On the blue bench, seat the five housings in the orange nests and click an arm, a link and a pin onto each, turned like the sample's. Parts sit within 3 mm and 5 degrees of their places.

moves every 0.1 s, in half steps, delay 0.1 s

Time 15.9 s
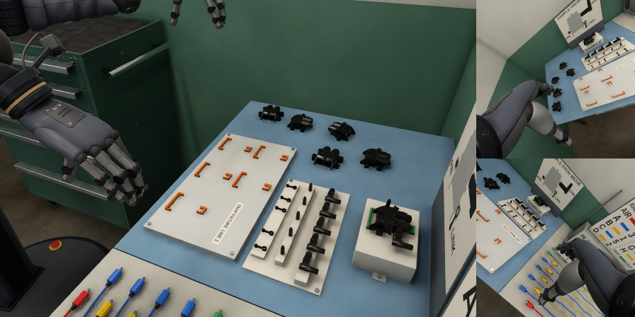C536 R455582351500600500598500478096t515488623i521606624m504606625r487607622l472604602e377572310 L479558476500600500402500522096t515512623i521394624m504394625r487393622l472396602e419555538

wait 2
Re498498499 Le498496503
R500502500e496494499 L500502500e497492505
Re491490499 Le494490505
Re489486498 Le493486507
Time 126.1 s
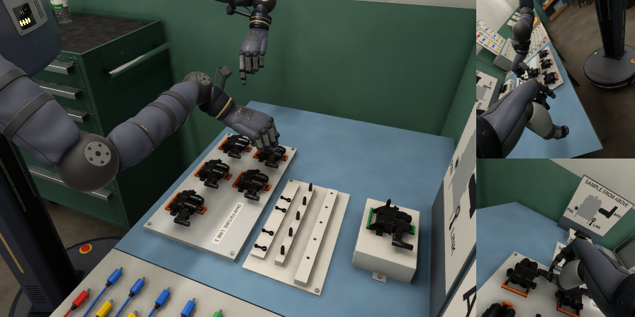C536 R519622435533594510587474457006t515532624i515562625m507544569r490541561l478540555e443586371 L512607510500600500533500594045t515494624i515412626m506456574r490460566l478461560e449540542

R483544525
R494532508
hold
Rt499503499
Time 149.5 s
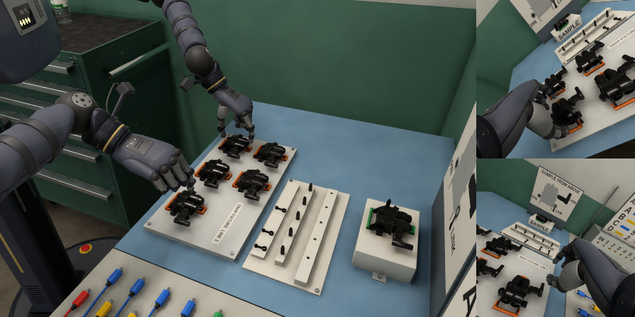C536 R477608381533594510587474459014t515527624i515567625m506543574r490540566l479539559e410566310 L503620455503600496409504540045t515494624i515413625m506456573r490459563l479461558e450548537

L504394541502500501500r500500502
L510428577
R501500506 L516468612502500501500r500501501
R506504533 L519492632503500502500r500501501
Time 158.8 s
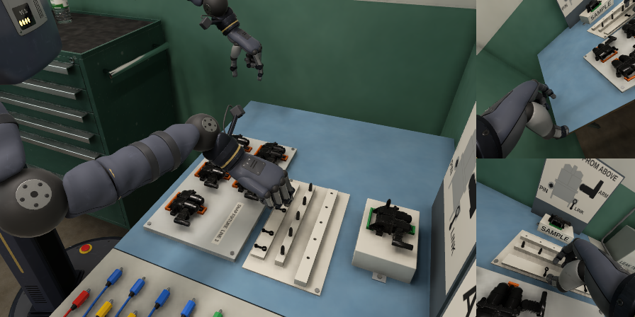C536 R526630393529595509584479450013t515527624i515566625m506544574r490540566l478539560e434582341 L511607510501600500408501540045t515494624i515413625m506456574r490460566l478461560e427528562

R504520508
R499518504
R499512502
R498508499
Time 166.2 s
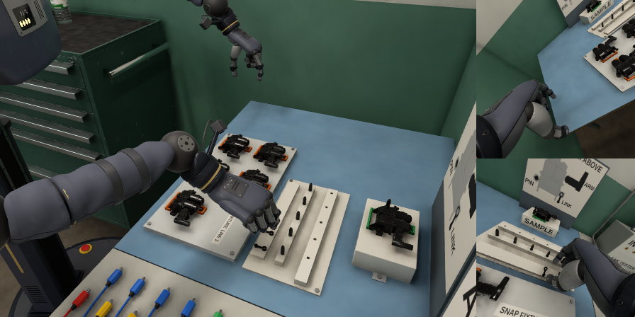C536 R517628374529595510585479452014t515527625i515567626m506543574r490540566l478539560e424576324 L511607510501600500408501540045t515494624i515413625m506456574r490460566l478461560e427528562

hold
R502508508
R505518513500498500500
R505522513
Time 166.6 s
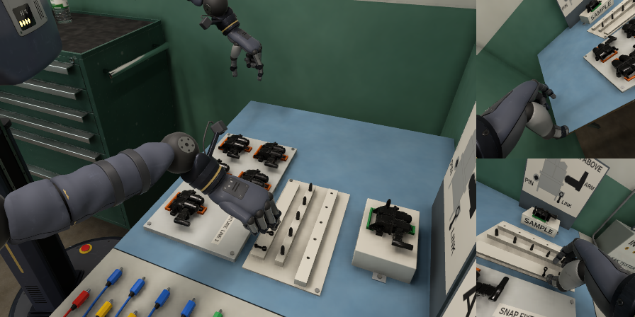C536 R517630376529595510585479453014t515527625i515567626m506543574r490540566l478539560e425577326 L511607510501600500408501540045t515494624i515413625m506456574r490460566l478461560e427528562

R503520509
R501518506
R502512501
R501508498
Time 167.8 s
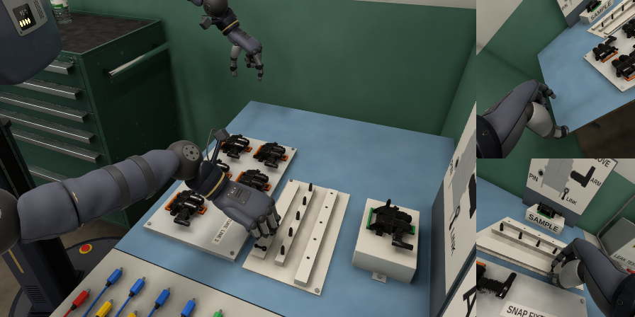C536 R518634377529595510586479453005t515533624i515563625m506544573r490540565l479539559e425579328 L511607510501600500408501540045t515494624i515413625m506456574r490460566l478461560e427528562

Rt500505499m500500497r500500497l501500497
Ri501494499m500500497r500500497l500500498
Rm500500497r500501498l500500498
hold
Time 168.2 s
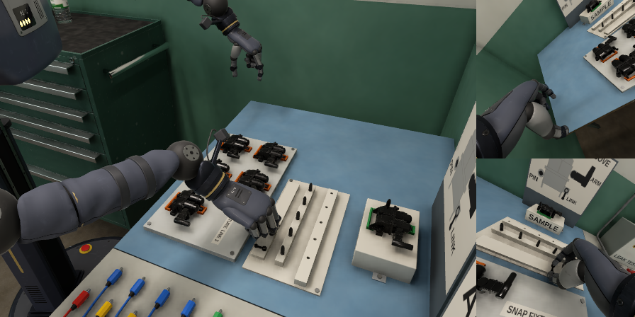C536 R518634377529595510586479453005t515533625i515562626m506544570r490541561l479540556e425579328 L511607510501600500408501540045t515494624i515413625m506456574r490460566l478461560e427528562

R500492500
R499480502
R494454505
R484436516498498499500e505482486
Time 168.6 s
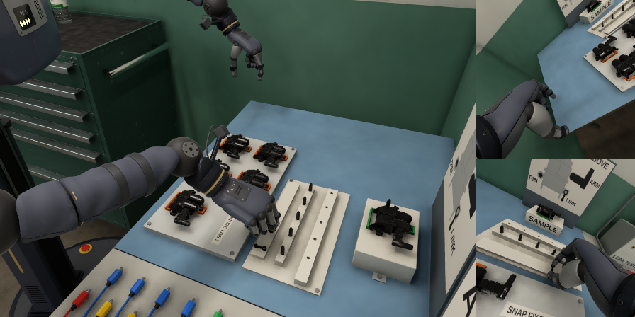C536 R517627378529595510586479453005t515533625i515562626m506544569r490541561l479540556e425578327 L511607510501600500408501540045t515494624i515413625m506456574r490460566l478461560e427528562

R465444541e503492495
R445466564499498497500e498510511
R434486576499496497500
R430496578
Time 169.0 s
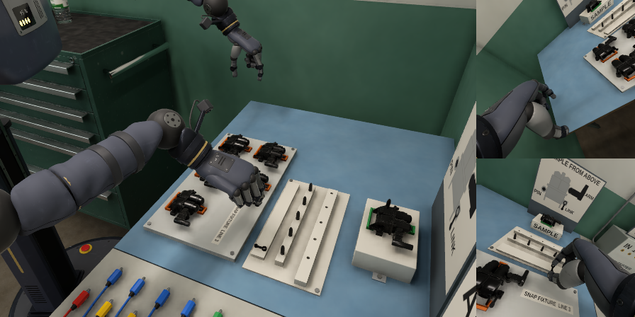C536 R507621389531595510586477455005t515533625i515562626m506544569r490541561l479540556e424579328 L511607510501600500408501540045t515494624i515413625m506456574r490460566l478461560e427528562

R430500578499498497500
R430502578498496496500e494536542
R430502578e496534545
R432502579498496499500e494536552
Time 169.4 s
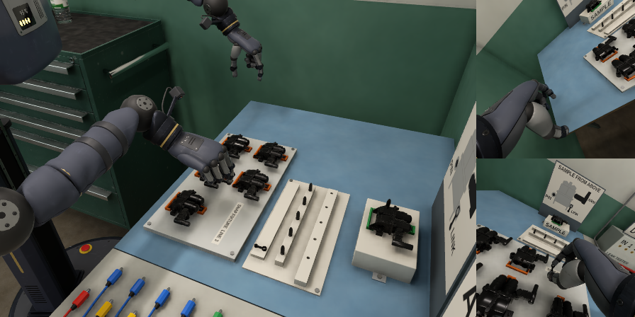C536 R490621408533594510587474457005t515533625i515562626m506544569r490541561l479540556e423587337 L511607510501600500408501540045t515494624i515413625m506456574r490460566l478461560e427528562

R432510579498496499500e489536555
R436522573499498497500e486534556
R455536549499498497500
R475546526
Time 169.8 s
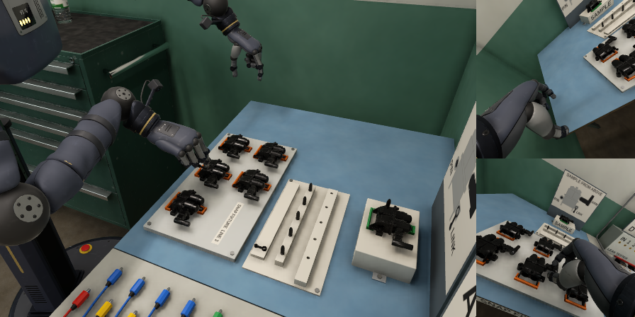C536 R479625420534593510587473459005t515533625i515562626m506544569r490541561l479540556e420594347 L511607511501600500408501540045t515494624i515413625m506456574r490460566l478461560e427528562

R492534509
hold
hold
hold
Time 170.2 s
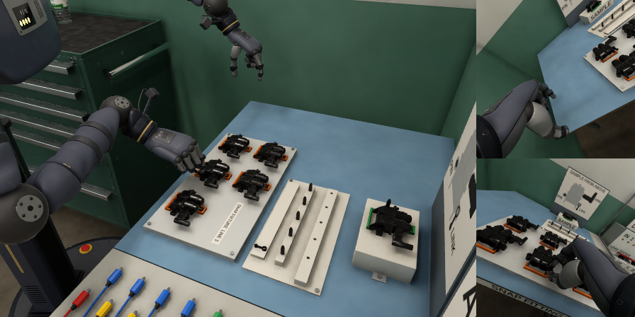C536 R478629421534594510587473459005t515533625i515562626m506544569r490541561l479540556e418595348 L511607510501600500408501540045t515494624i515413625m506456574r490460566l478461560e427528562

R500504500
R501508498
R500508500
R500508500
R500508500
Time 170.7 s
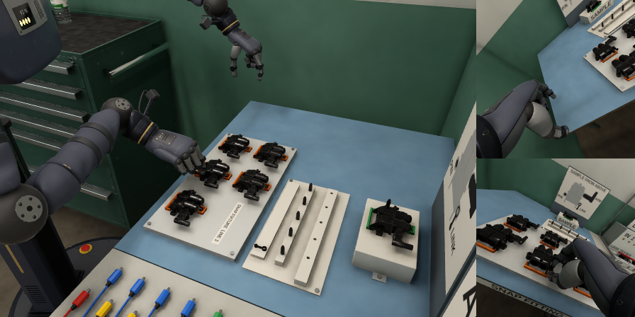C536 R478631421534594510587473459005t515533625i515562626m506544569r490541561l479540556e418595348 L511607510501600500408501540045t515494624i515413625m506456574r490460566l478461560e427528562

R498508499
hold
hold
hold
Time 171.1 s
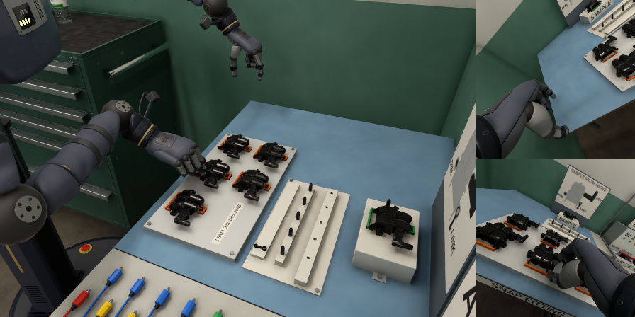C536 R478632421534593510587472459005t515533624i515562626m506544569r490541561l479540556e417595348 L511607511501600500408501540045t515494624i515413625m506456574r490460566l478461560e427528562

R501504498505500511500
R504506498508500520500
R503510499506500516500
R501516498503500509500
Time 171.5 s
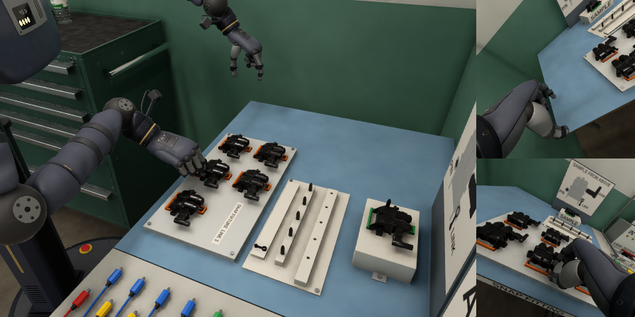C536 R478632421527595513589481458005t515533624i516562626m506544569r490541561l479540556e418595348 L510607511501600500408501540045t515494624i515413625m506456574r490460566l478461560e427528562

R500520500502500508500
R498524499
R498528499500500507500e504500498
R498530499502500508500
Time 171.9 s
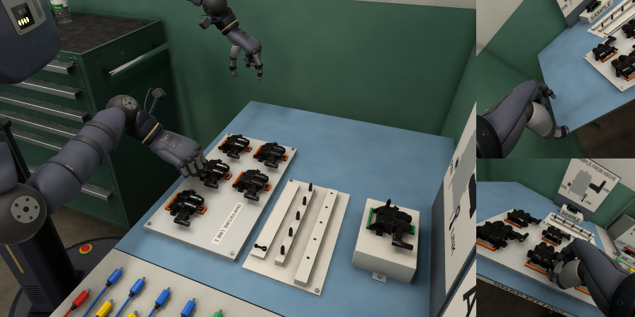C536 R479632421525596514589483458005t515533625i516563625m506544569r490541561l479540556e419594348 L510607511501600500408501540045t515494624i515413625m506456574r490460566l478461560e427528562

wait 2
R497530501
hold
R497528501t500504499i500496499
R497516501t500501500i500499500
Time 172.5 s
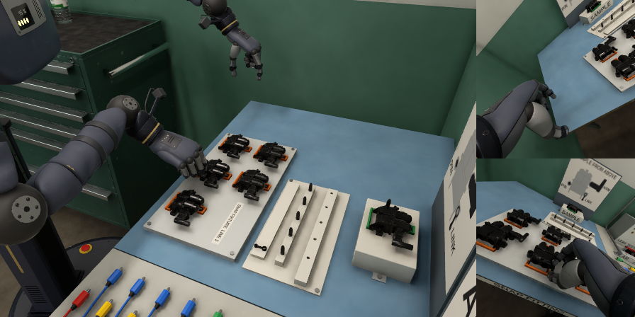C536 R479632421524596515589484457005t515533625i516563625m506544569r490541561l479540556e419594347 L510607510501600500408501540045t515494624i515413625m506456574r490460566l478461560e427528562

R497502501t500499500i500501500
R498498499t500497500i500502500
R500496500t500496500i500502500
Rt500496500i500503500
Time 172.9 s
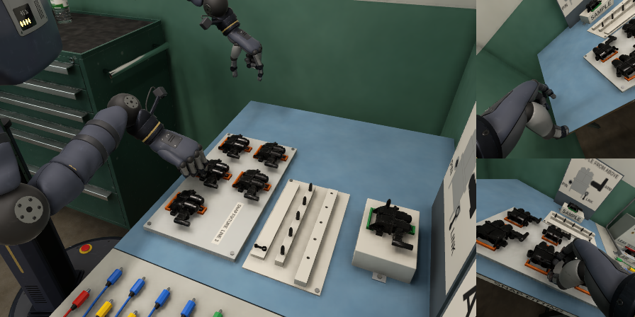C536 R478632421522597515590487458009t515530625i516565625m506544569r490541561l479540556e419594347 L511607511501600500408501540045t515494624i515413625m506456574r490460566l478461560e427528562

R499496502
Rt500498500m500500501
Ri499499500m500500502r500500502l500500502
R502496497i499499500m500499503r500499503
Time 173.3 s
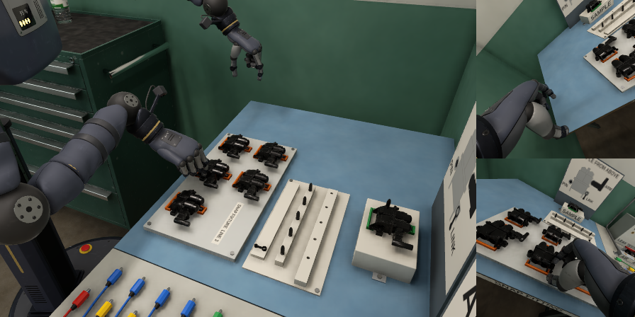C536 R478631421521597515590487458013t515527625i516567625m506544569r490541561l479540556e419594348 L511607511501600500408501540045t515494624i515413625m506456574r490460566l478461560e427528562

R508470484m500499503r500499503l500499502
R520446467m500500502r500500502l500500502
R539456435499498497500m500500502r500500502e514464444
R558482404498498496500e505452418
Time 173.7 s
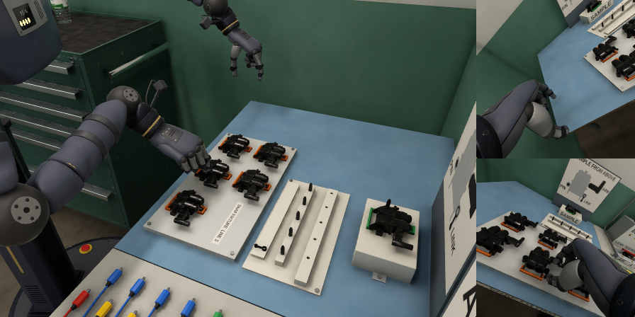C536 R481624416522596515590487458013t515527625i515567625m506543572r490540565l478539558e421590341 L511607511501600500408501540045t515494624i515413625m506456574r490460566l478461560e427528562

R566496388498500496500m500501502e495446415
R566498385498500496500e488446422
R566498388499500494500e488444429
R565500390499500494500e488446436
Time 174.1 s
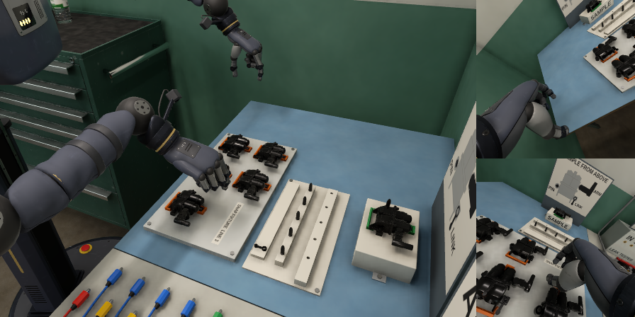C536 R497623390525596513589483459013t515527625i515567625m507544574r490540566l478539559e420579324 L511607510501600500408501540045t515494624i515413625m506456574r490460566l478461560e427528562

R566502388499500494500e488448446
R564504391498500496500
R550520413498500496500
R533534440
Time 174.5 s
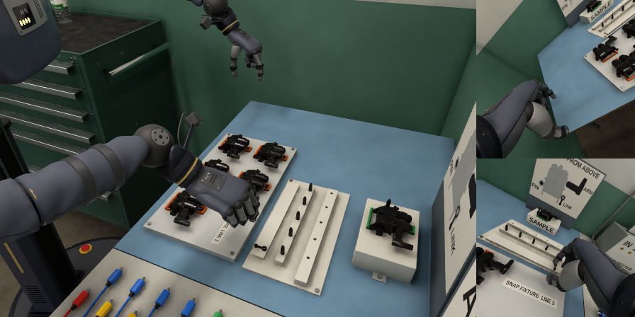C536 R509624370527595512589480459013t515527625i515567625m507544574r490540566l478539559e418570316 L511607510501600500408501540045t515494624i515413625m506456574r490460566l478461560e427528562

R516528470
hold
hold
hold
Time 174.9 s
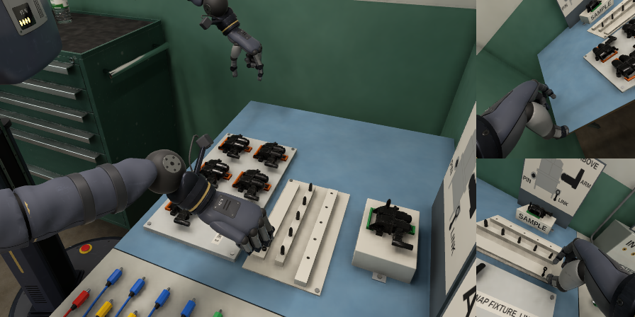C536 R513628364528595512589479459013t515527625i515567625m507544574r490540566l478539559e417570316 L511607511501600500408501540045t515494624i515413625m506456574r490460566l478461560e427528562

hold
R502510508
R504518515500502500500
R504522515
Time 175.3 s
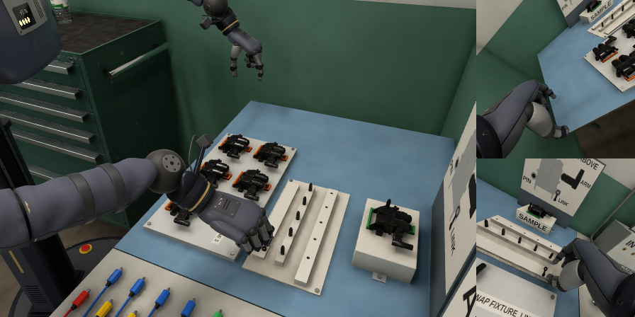C536 R513630365528595512589479459013t515527625i515567625m507544574r490540566l478539559e418572317 L511607510501600500408501540045t515494624i515413625m506456574r490460566l478461560e427528562

R503520509500502500500
R501518506
R500512500
R500506500
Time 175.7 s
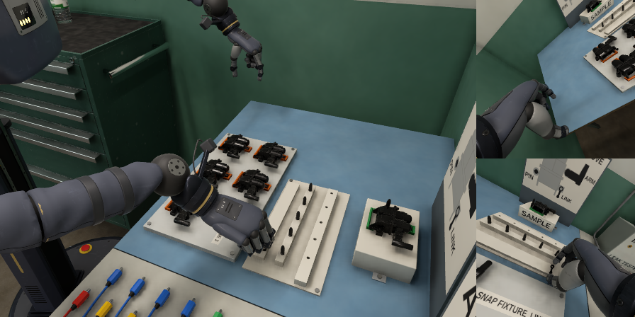C536 R513633367528595512588479458013t515527625i515567625m507544574r490540566l478539559e418574319 L511607510501600500408501540045t515494624i515413625m506456574r490460566l478461560e427528562

R500504500
hold
hold
Rt500505500i500495500
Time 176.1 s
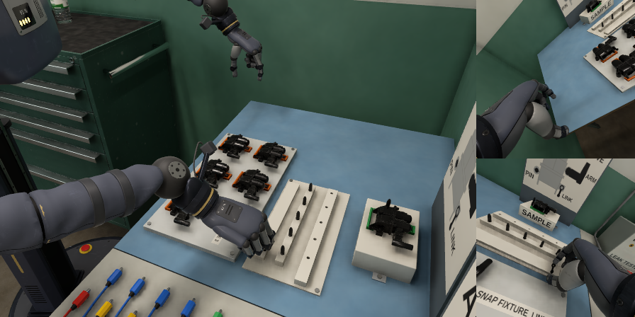C536 R513634367528595512588479458013t515527625i515567625m507544574r490540566l478539559e418574320 L511607511501600500408501540045t515494624i515413625m506456574r490460566l478461560e427528562

Rt500506500
Ri501494500
Rt500504499i501495499m500500499r500500499
Rm500500497r500500498l501500498
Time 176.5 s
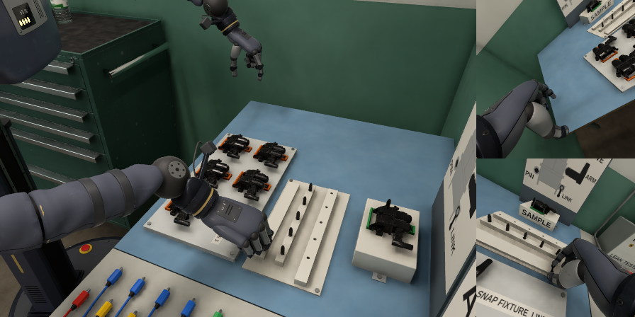C536 R513634367528595512588479458006t515532625i516562626m507544574r490540565l478539559e418574320 L511607511501600500408501540045t515494624i515413625m506456574r490460566l478461560e427528562

Rt500506498i500494498r500500497
Rm500500497r500500497l500500497
Rt500505499i501495499m500500497
Rr500501498l500501498
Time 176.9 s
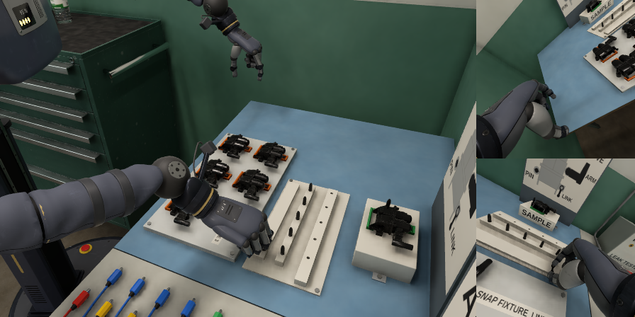C536 R513634367528595512588479458006t515532624i515562626m507544570r490540562l478540556e418574320 L511607511501600500408501540045t515494624i515413625m506456574r490460566l478461560e427528562

R500500500m500500498
R500492500
R499480502
R491452506
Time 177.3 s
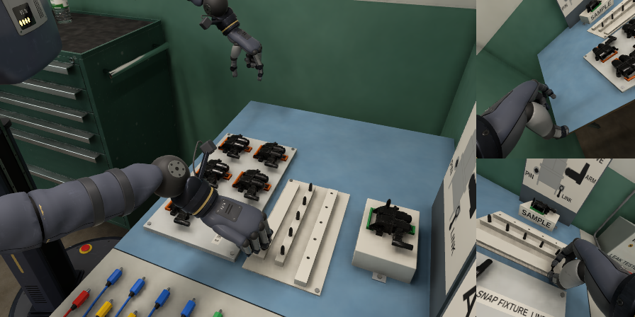C536 R513632367528595512588479458005t515533624i516562626m507544568r491541561l479541555e418574319 L511607510501600500408501540045t515494624i515413625m506456574r490460566l478461560e427528562

R475430512e497472476
R445442528499500497500e485480475
R415468544498500496500e473498486
R399490552e465514495
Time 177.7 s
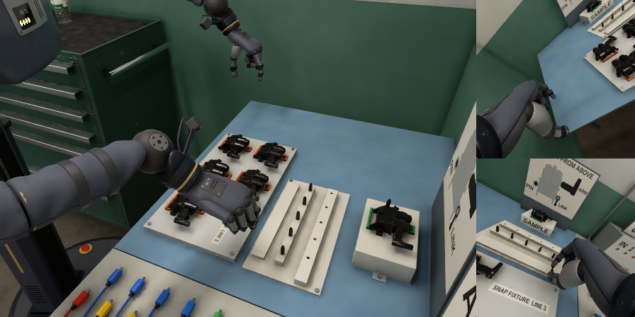C536 R502621372530595511588477458005t515533624i516562626m507544568r491541561l479541555e415570315 L511607510501600500408501540045t515494624i515413625m506456574r490460566l478461560e427528562

R398498554499500497500e464520502
R398502554498500496500e466526508
R398502554e467530514
R398510554499498497500e463534519
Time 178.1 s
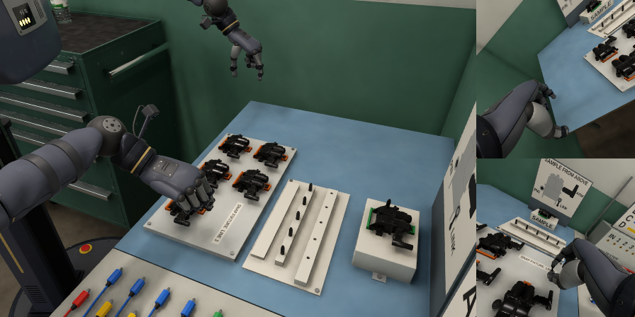C536 R478621385533594510587474458005t515533624i516562626m507544568r491541561l479541555e408575316 L511607510501600500408501540045t515494624i515413625m506456574r490460566l478461560e427528562

R403518550499498497500e463536523
R429536537e468532522
R459550521498500499500e478524519
R484538509
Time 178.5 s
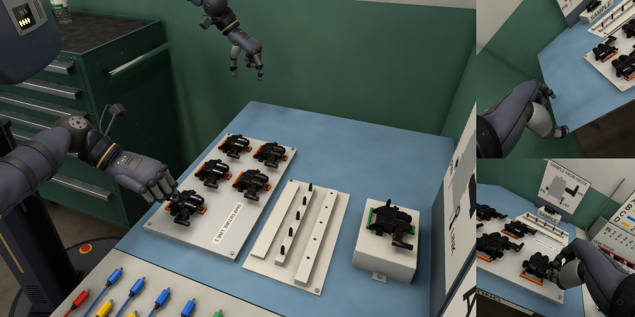C536 R465627391534594510587473459005t515533624i516562626m507544568r491541561l479541555e401582320 L510607511501600500408501540045t515494624i515413625m506456574r490460566l478461560e427528562

R496516502
R500502500
hold
hold
R501504498
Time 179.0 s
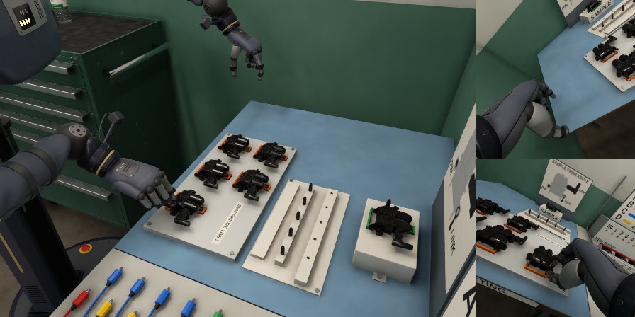C536 R465629392534594509587473459005t515533624i516562626m507544568r491541561l479541555e400582321 L511607511501600500408501540045t515494624i515413625m506456574r490460566l478461560e427528562

R501508498499500497500
R498510499
R497508501
R500508500
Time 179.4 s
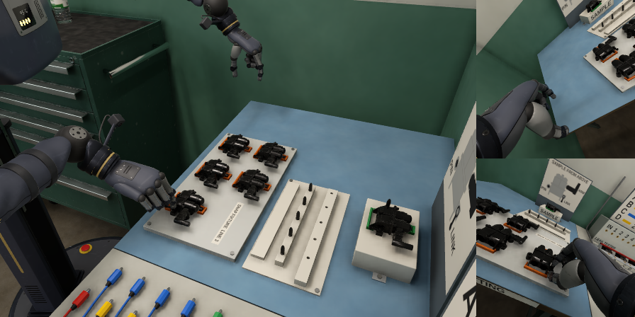C536 R465631392535593509587471459005t515533624i516562626m507544568r491541561l479541555e400583321 L511607510501600500408501540045t515494624i515413625m506456574r490460566l478461560e427528562

R500508500
hold
hold
hold
